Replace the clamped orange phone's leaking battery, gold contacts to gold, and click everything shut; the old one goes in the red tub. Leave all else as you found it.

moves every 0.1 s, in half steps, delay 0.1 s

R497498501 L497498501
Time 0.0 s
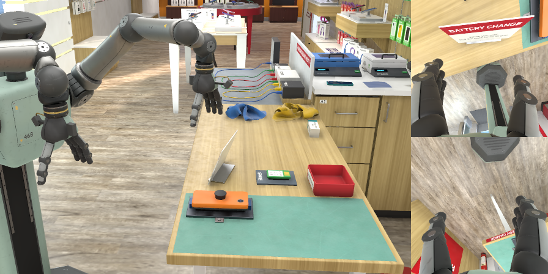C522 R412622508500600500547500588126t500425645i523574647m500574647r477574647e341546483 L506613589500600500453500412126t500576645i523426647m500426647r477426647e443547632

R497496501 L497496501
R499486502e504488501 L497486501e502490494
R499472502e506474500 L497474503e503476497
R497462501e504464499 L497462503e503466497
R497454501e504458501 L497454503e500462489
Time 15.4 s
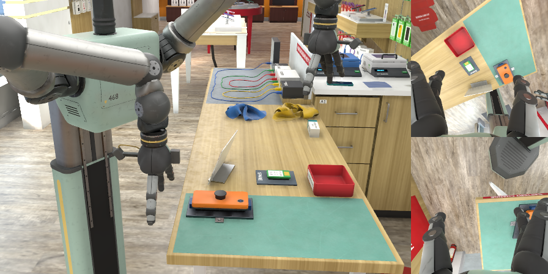C522 R477627472500600500506500600126t500424645i523601631m500574647r477601631e414531444 L584573535500600500438500421126t500576645i523397629m500426647r477397629e530507588

R500502511t500506500m500495500 L487508500t500495500m500506500
R505504523t500509500m500492500 L477518498500498500500t500491500m500509500e500494517
R510508538t500510500m500490500 L461536497500494500500t500490500m500510500e503490533
R512510549t500510500m500490500 L443550494500490500500t500490500m500510500e516502540
R514512556t500508500m500489500 L429560489498484499500t500492500m500510500e526516539
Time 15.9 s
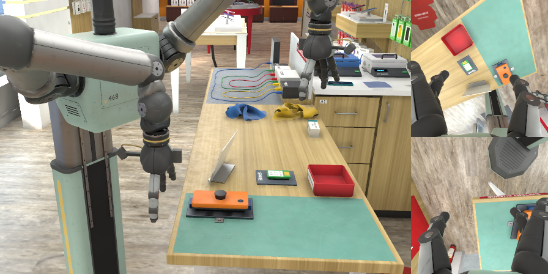C522 R479629477500600500506500600111t500434645i523601631m500563647r477601631e420531445 L577579534500600501441500419111t500566645i523397629m500437647r477397629e532505596

R513512553t500507499m500489499 L422566487498480499500t500493500m500511500
R509510539t500506499m500489499 L421568484499478502500t500494500m500511500
R504506525t500506500m500490500 L419568484499476502500t500494499m500511500
R500502511t500507500m500489497 L419566484500476500500t500493499m500511500
Rt500508500m500489492 L418566485500476500500t500492499m500511500
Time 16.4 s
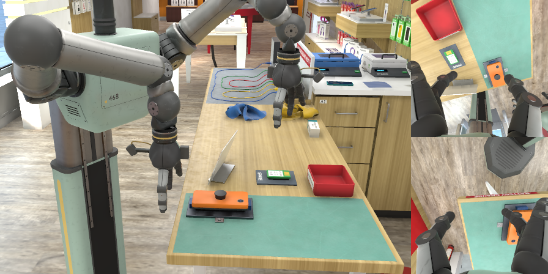C522 R482632488500600500506500600086t500444645i523601631m500547646r477601631e427531448 L557598529500600500458500409086t500556645i523397629m500453647r477397629e539513601

Rt500509500m500489488 L414568484497478501500t500492500m500512500
Rt500509497m500490487 L416566485497478501500t500491500m500511500
Rt500509494m500490491 L418566485500476500500t500491500m500505500
Rt500509492m500496496 L420568486500476500500t500491500m500504500e508528454
Rt500509489m500497499 L420568486499476502500t500491500e509536452
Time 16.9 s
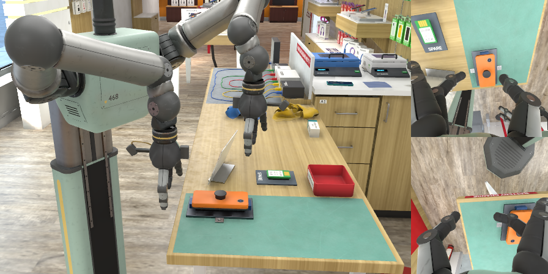C522 R482632488500600500506500600055t500456642i523601631m500530631r477601631e427531448 L534617525501600500479500402061t500545645i523397629m500466647r477397629e544521593

Rt500509488m500497500 L422568487499478502500t500491500e510548448
Rt500510491 L436564490500484500500t500495499m500509498
Rt500507497m500499500 L451558493500490500500t500481496i500503502m500531490r500503502
Rt500504503i500500499m500487495r500500499 L472544496t500498500i500501500m500499500r500500499
Rt500495503i500502498m500499500r500502498 L487534500t500497500i500499499m500496501r500499499
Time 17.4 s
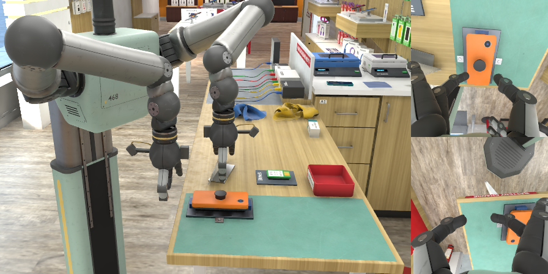C522 R482632488500600500506500600039t500470629i523601631m500527631r477601631e427531448 L517634521500600500494500400029t500531644i523399631m500484643r477399631e545532581

Rt500498499 L495522502t500504501m500484504
Rt500502498 L499514504t500502501
Rt500502498 Lm500495501
hold
Rt500506498i500502498m500496498r500502498
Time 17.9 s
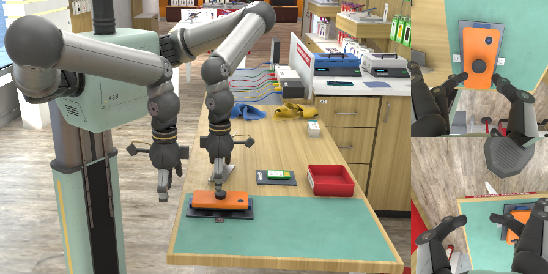C522 R482632488500600500506500600038t500470629i523600631m500525631r477600631e427531448 L516639521500600500494500400046t500533645i523397629m500470647r477397629e545534580

Rt500502500i500503497m500501500r500503497
Rt500502500
hold
Ri500504496r500504496
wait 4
L499498504
hold
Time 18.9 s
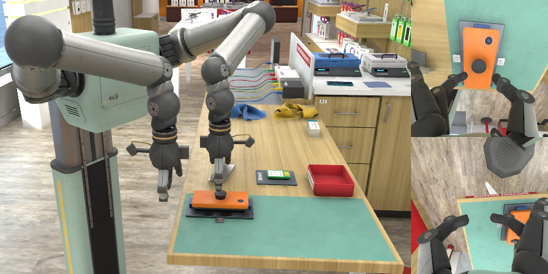C522 R482632488500600500506500600036t500472629i523600631m500526630r477600631e427531448 L516639521500600500494500400046t500533645i523397629m500470647r477397629e545534580

hold
hold
L499504502
L499512502
L501520503
L502524505
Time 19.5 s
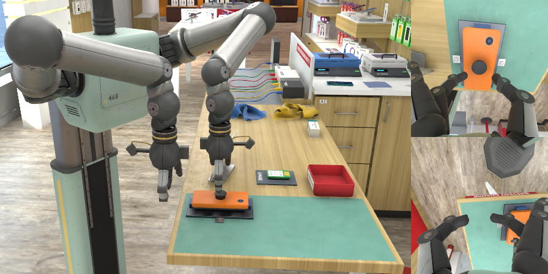C522 R482632488500600500506500600036t500472629i523600631m500526630r477600631e427531448 L517642521500600500494500400046t500533645i523397629m500470647r477397629e546536580

L502524505
L501522503
L499522502
L499518502
L499512502
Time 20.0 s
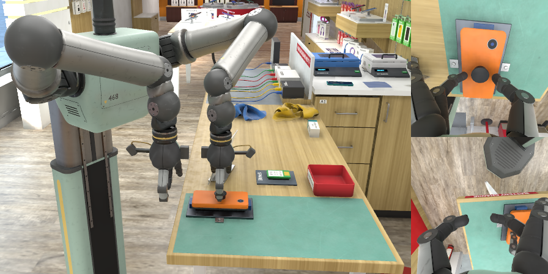C522 R482632488500600500506500600036t500472629i523600631m500526630r477600631e427531448 L517648522500600500494500400046t500533645i523397629m500470647r477397629e547540579

L499508502
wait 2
Lt500496500m500503500
Lt500495500m500505500
hold
Lt500495500m500505500
